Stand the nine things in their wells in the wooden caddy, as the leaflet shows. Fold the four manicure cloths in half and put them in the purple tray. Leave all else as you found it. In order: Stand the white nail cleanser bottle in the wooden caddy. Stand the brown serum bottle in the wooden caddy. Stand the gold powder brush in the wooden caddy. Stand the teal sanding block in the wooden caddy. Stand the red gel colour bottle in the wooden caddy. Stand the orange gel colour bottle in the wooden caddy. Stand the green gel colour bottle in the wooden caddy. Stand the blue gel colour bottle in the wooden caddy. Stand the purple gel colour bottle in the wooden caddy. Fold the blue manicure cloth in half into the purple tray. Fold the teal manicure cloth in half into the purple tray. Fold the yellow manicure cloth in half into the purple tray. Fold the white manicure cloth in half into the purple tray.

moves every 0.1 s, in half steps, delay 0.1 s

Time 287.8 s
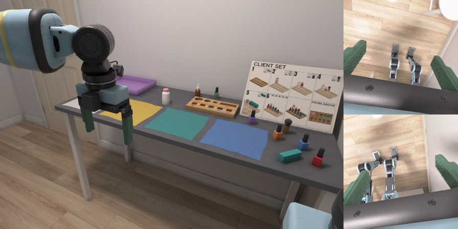C527 R533570269500600501589500455110e548468210 L460573357499600500589500454110e384516344

hold
B500501500
B501504500
B503508500
B504512500
B505516500
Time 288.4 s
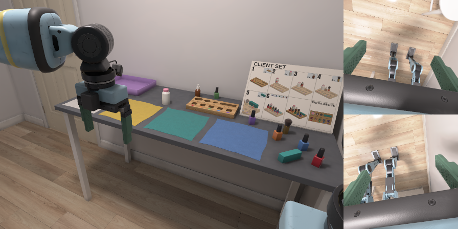C527 R532570270500600501589500455110e547468211 L459573358499600500589501454110e382516345

B506519500
B507522500
B508526500
B509529500
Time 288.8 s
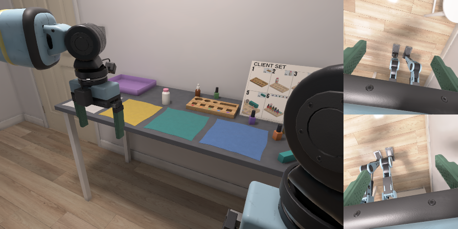C527 R525570277500600501589500455110e538468219 L451573365499600500589501454110e374516354

B509531501
B510533501
B511535500
B511536500
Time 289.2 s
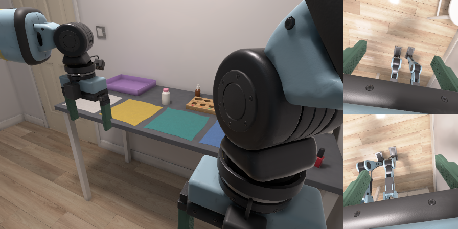C527 R514570288500600501589500455110e527468230 L440573375499600500589500455110e363516364

B512537500
B512538500
B512538500
B511537501
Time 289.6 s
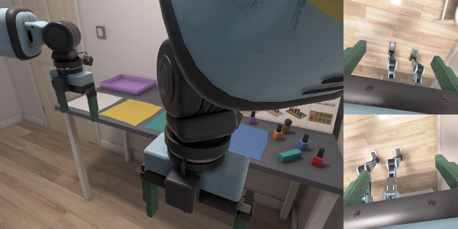C527 R503570298500600501589500455110e518468239 L430573386499600500589500455110e354516373

B511537501
B511536500
B511534500
B511533500
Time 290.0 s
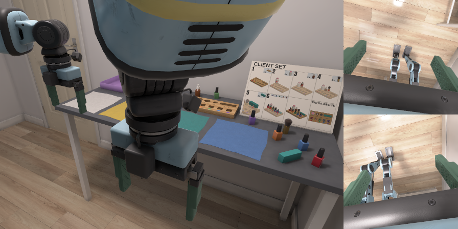C527 R491570310500600501590500455110e506468251 L417573398499600500589500455110e341516385

B510531500
B509528500
B507525500
B506522500
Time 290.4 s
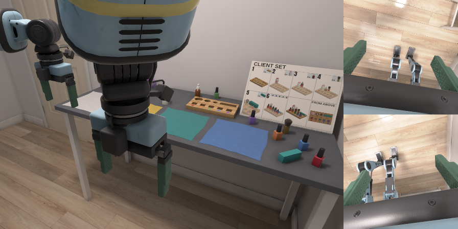C527 R480570321501600501590500455110e493468263 L405573409499600500589500455110e329516397

B506518500
B505515500
B504511500
B502508500
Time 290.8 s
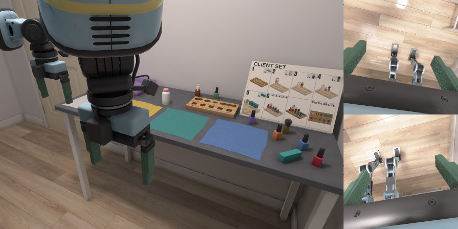C527 R474570327500600501590500455110e488468268 L400573415499600500589500455110e324516402

hold
B504501500
B513500500
B524500500
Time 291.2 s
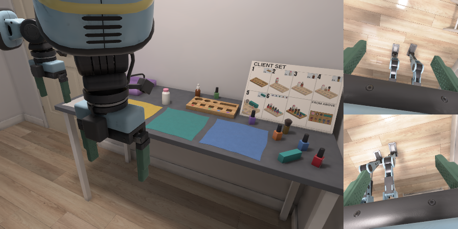C527 R473570328501600501590500455110e488468269 L399573415499600500589500455110e323516403

B535500500
B544500500
B552500499
B558500499
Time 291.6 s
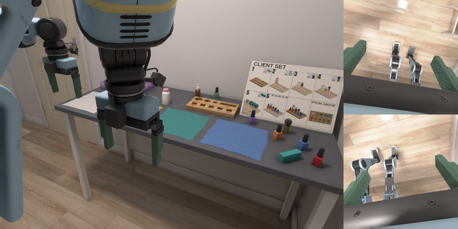C527 R479570341501600501590500455110e494468281 L405573428499600500589500455110e329516415

B563500499
B565500500
B566500499
B564500499
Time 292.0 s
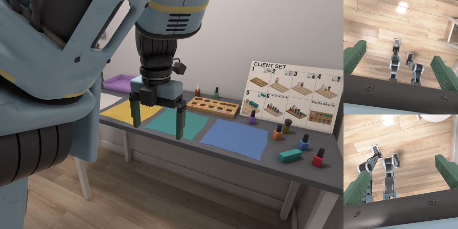C527 R492570365500600501589500455110e506468305 L418573453499600500589500455110e342516440

B560500499
B555500500
B548500500
B539500499
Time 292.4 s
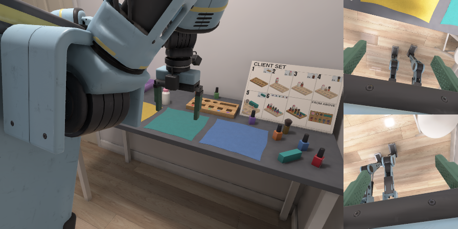C527 R505571391500600501589500455110e520468333 L432574479499600499589500454110e357516468

B530500499
B519500500
B508500500
hold
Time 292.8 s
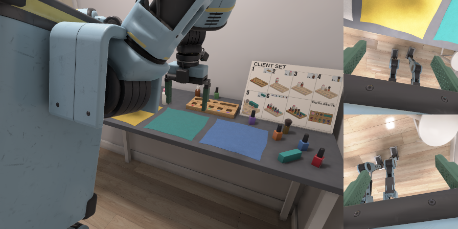C527 R511571402500600501589500455110e525468341 L437574490499600499589500454110e361516477

hold
hold
hold
hold
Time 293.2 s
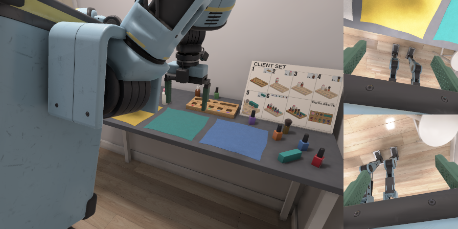C527 R510570400500600501589500455110e524468341 L437573488499600500589500454110e361516476

hold
hold
hold
B505500500
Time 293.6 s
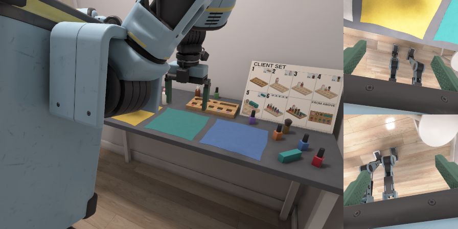C527 R510570401500600501589500455110e525468341 L437573489499600500589500454110e361516476

B513500500
B524500500
B534500500
B543500501
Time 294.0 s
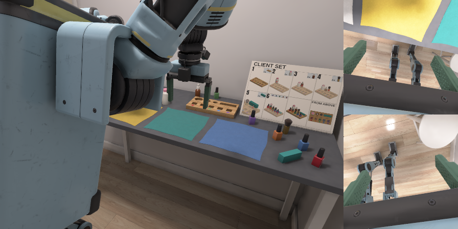C527 R513570407501600501589500455110e529468350 L440573495500600500589500454110e365516485

B550500501
B557500501
B562500500
B565500500
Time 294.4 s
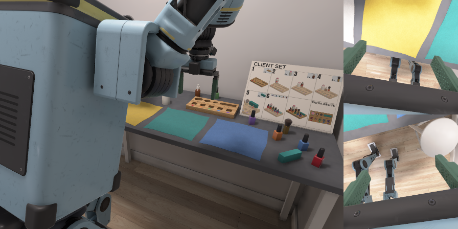C527 R522570425501600501589500455110e537468365 L448573513499600500589500454110e373516500

B567500501
B567500501
B565500501
B562500501
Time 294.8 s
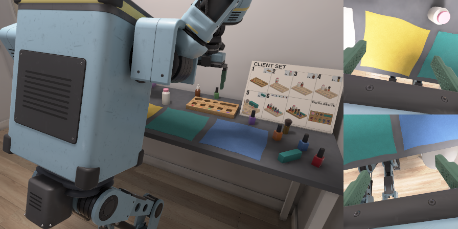C527 R536570451500600501589500455110e550468392 L462573539499600500589500455110e386516526

B558500501
B552500500
B544500500
B535500500
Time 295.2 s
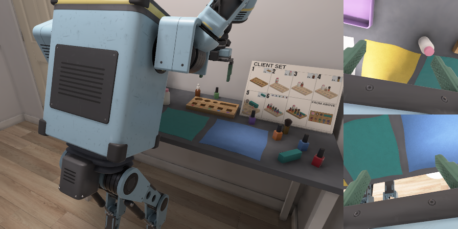C527 R548571477500600501590500455110e564468419 L474574565499600499589500455110e399516553

B526500500
B516500500
B507500501
hold
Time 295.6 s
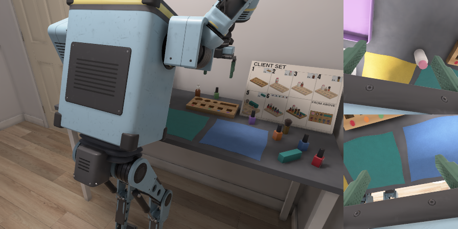C527 R553571486500600501590500455110e567468426 L479574574499600499589500455110e403516560

hold
hold
hold
hold
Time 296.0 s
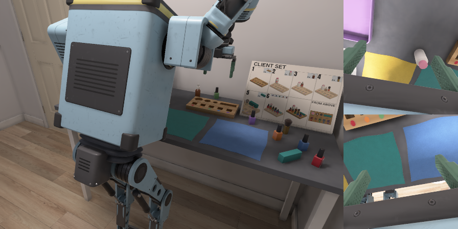C527 R552570486500600501590500456110e567468426 L478573573499600500589500455110e402516560

hold
hold
L504510485502504499475
L511522468505510497500
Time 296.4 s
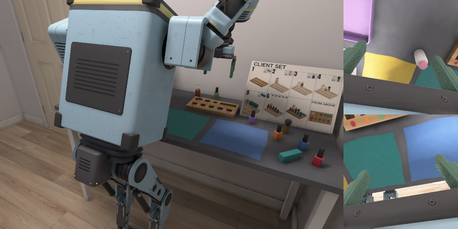C527 R552570486500600501590500456110e567468426 L478573573499600500589500455110e402516560

L516534450505516495500
L519540439506520493500
L520544435508520492500
L522544436508520492500
